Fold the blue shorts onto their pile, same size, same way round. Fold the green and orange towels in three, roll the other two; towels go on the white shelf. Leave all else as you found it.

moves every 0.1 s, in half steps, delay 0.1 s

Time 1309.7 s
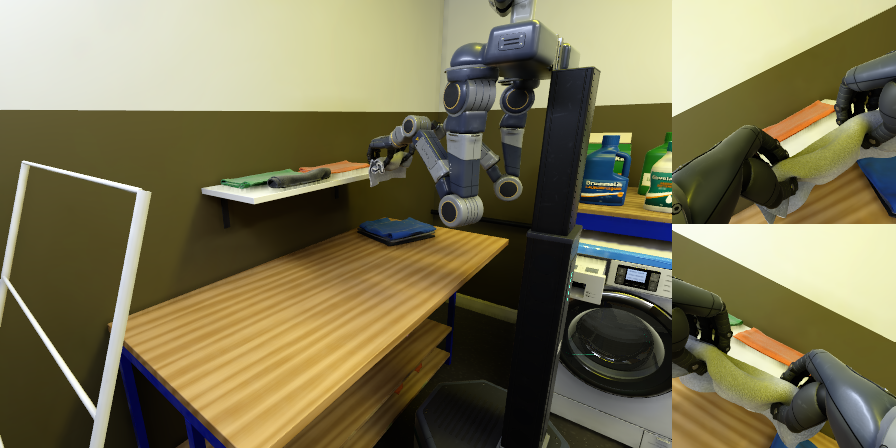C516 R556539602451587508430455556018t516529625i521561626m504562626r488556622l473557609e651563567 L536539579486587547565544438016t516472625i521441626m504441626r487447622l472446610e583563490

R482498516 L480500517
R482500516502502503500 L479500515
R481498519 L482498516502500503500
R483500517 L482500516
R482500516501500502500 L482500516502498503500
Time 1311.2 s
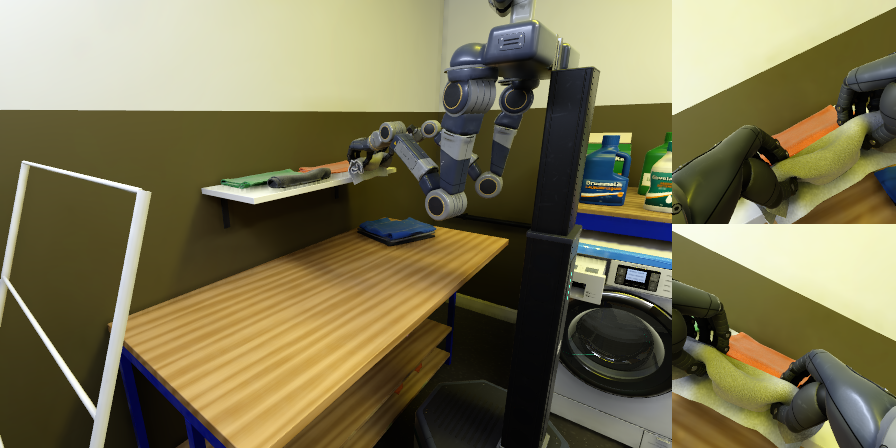C516 R539540618447584510433451555018t516529625i521561626m504561626r488556622l473557609e637561574 L518540594483584551564549440016t516472625i521441626m504441626r487447622l472446610e576561503

R482502516499500498500 L482502516
R480502517 L480502517499500498500
R480504517499500496500 L480504517495500496500
R480504517498498494500 L480504517495502496500
R482504516495498494500 L482504516495502496500
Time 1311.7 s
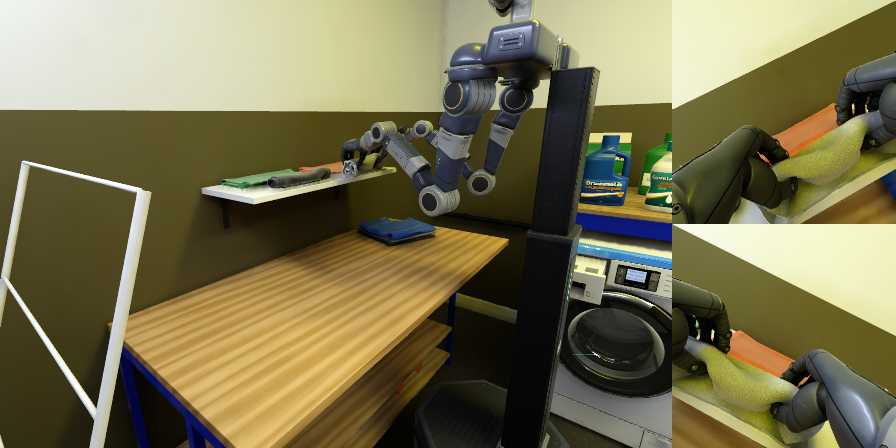C516 R533542623450586508430454556017t516529625i521561626m504561626r488556622l473557609e631559578 L513542600486586548564545438016t516472625i521441626m504441626r487447622l472446610e572559510

R484506515494498492500 L482506513492502493500
R485506514493496488500 L484506512490502490500r500502500
R488504511494498489500 L488504511491502492500
R493502508495498494500 L493504508494502495500t499496499
R498502501 L498502501496502498500
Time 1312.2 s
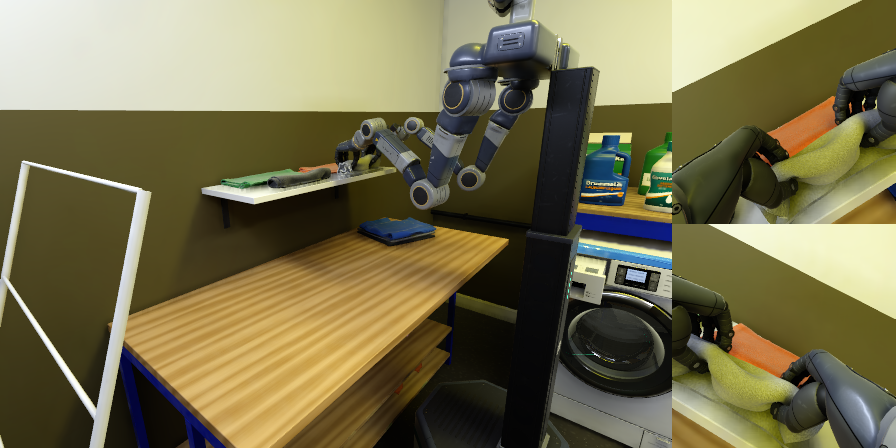C516 R529544626458591502426464556017t516529625i521561626m504561626r488556622l473557609e624556582 L508544603493591542566536434016t516472625i521442626m504442626r487448622l472446610e568556516

R502498499499500498500
hold
hold
R500502500 L500500500
L498502501499500498500
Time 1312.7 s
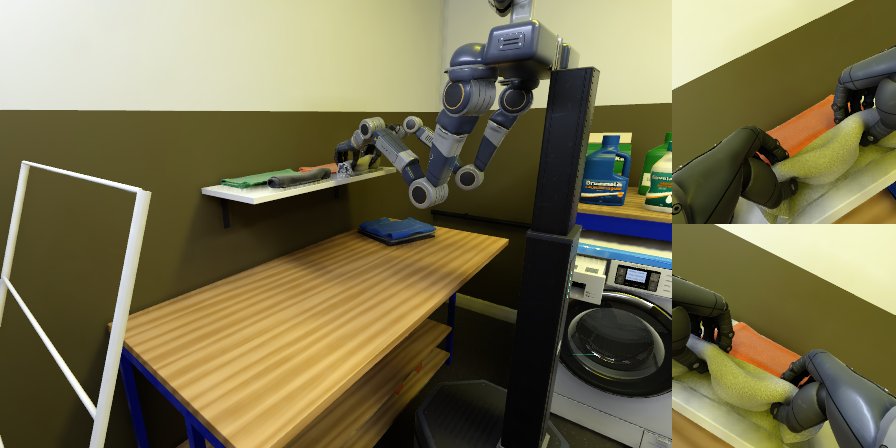C516 R529544627458591501425465556017t515529625i521561626m504561626r488556622l473557609e623556583 L508544603493591541566535433016t516472625i521442626m504442626r487448622l472446610e567556517

R500502500499500498500 L498502501
R500502500 L500502500499500498500
R500502500 L500504500
R500502500
R500502500499500498500 L500502497
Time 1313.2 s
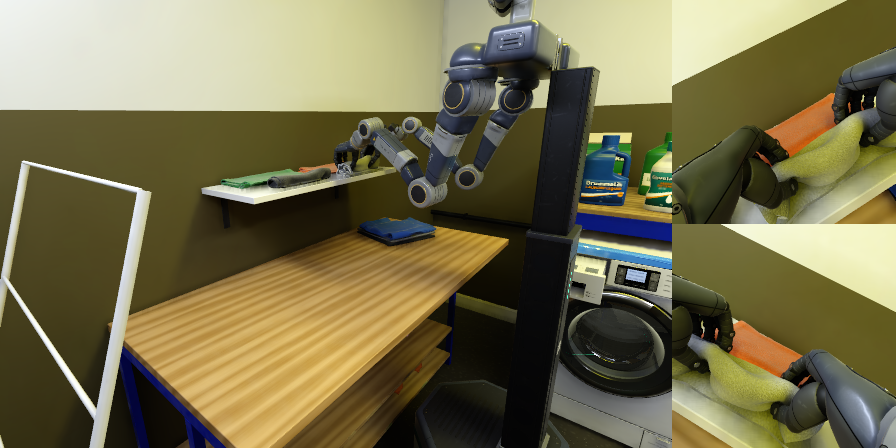C516 R528545627459591501425466557017t516529625i521561626m504561626r488556622l473557609e623556583 L508545604494591540566534433016t516472625i521442626m504442626r487448622l472446610e567555517

hold
R502500499
hold
Lr500500499
Rt499495501i501507501m500507501r499508501l498508502 L502500499497502500500t499504500i500494501m500493501r499490501l498491502
R500500497500498497500t499482501i501521501m500521501r499522502l498522502 Lt499517501i500477502m500479502r500476502l497477502
Rt500474500i500529500m500526500r500533500l498531499 L502500499499500498500t499526500i499472501m500469500r499467500l499468499
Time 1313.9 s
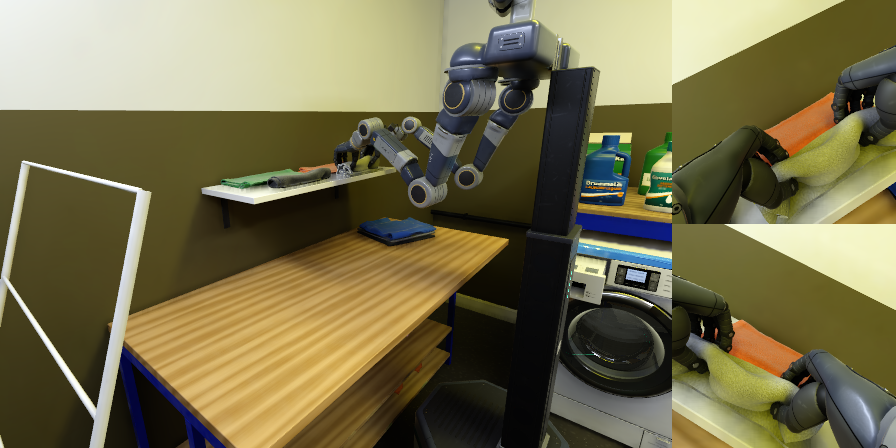C516 R528545627460592500425467557025t515526625i521566626m504566626r487561623l471563611e622555583 L508545603495592539566533432023t516475625i521437626m504437627r486441623l470440611e567555518

R502498499t500477499i500523499r501524499l501526496 L502498499499500498500t499522499i500474498m500478499r501475499l501475497
R503496498499500498500t500487499m500513499r501513498 Lt500514499i500486498m500486498l503482496
Ri500504499m500507499r500507499l502507498 L503498498499500498500t500509499r501491499
R502498496499500498500t500497499 Lt500507498
Rt500499500 L502500499499502498500r500496499l501498499
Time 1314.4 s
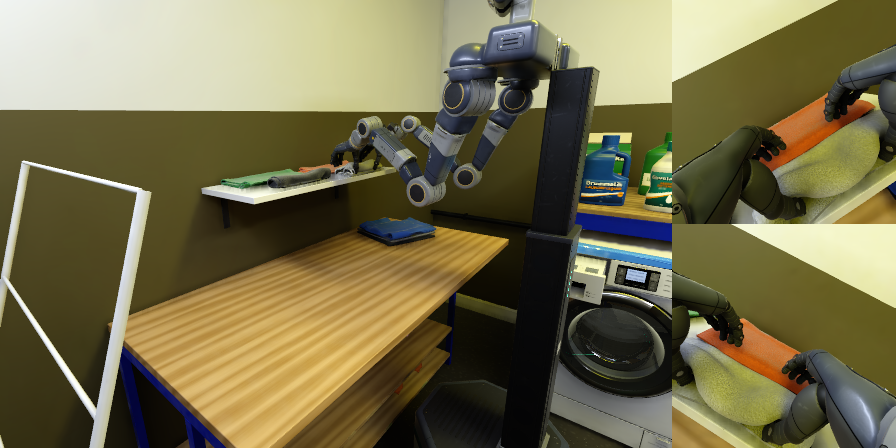C516 R528545627462592499424469556078t515500625i521593626m504593626r487592622l472595607e621555584 L508545603496592538566531432077t515499625i521407626m504407626r487409622l472406607e566554519

R502498499499500498500t501500500 Lt499504499
R502498499499498498500t500501500 L502498499499500498500
R502498499499498498500 L503498498497500500500
R502498499499500498500 Lt499501500
R503498498499500498500 L503498498499500498500t499500500
